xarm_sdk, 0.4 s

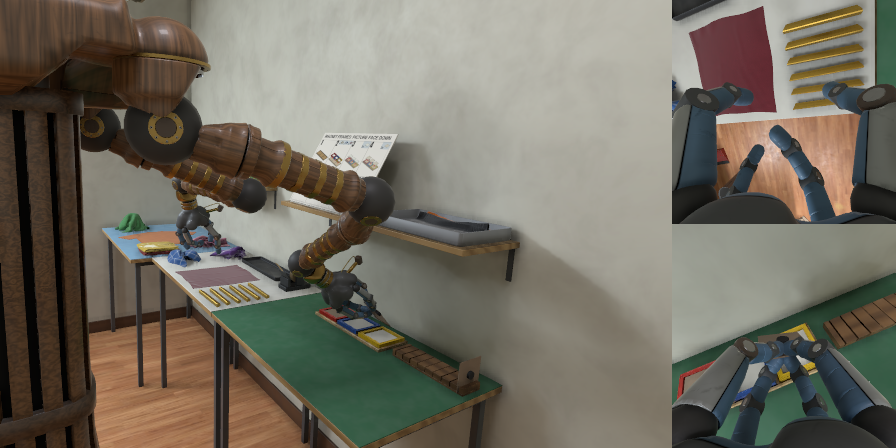R 794 -75 112, 78 -27 -57, -63 -36 -69, 3, tips 0 -12 178, 11 -1 178, -1 11 178, -12 0 177. L 543 629 195, 30 17 -94, 49 -87 0, 123, tips 0 83 179, 70 0 179, 0 -60 179, 13 0 156. Base. Camera -210 -1042 627, 65 74 -17, 76 -65 5
right.set_servo_cartesian([793.8, -74.9, 112.1, -129.6, -26.4, -88.6])
right.set_gripper_position(14)
right.move_thumb(0.0, -11.6, 177.7)
right.move_index(11.1, -0.9, 177.9)
right.move_middle(-0.8, 11.2, 177.6)
right.move_ring(-12.2, 0.2, 177.3)
left.set_servo_cartesian([542.9, 629.1, 194.9, -180.0, -20.1, 29.4])
left.set_gripper_position(535)
left.move_thumb(0.0, 82.6, 179.1)
left.move_index(69.7, 0.2, 178.7)
left.move_middle(-0.2, -59.9, 179.2)
left.move_ring(13.0, 0.0, 156.2)
base.move(0.0, 0.0, 0.0)

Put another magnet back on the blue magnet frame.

right.set_servo_cartesian([807.4, -6.7, 100.5, -135.9, -35.6, -82.1])
right.set_gripper_position(0)
right.move_thumb(0.0, -0.6, 170.9)
right.move_index(-3.9, 1.6, 168.4)
right.move_middle(2.7, -3.3, 168.6)
right.move_ring(0.8, -3.7, 169.4)
left.set_servo_cartesian([542.9, 629.3, 194.6, -180.0, -20.1, 29.4])
left.move_thumb(0.0, 82.6, 179.2)
left.move_index(69.8, 0.2, 178.6)
left.move_middle(-0.2, -59.7, 179.2)
left.move_ring(13.2, 0.0, 155.9)
base.move(0.1, 0.1, 0.0)
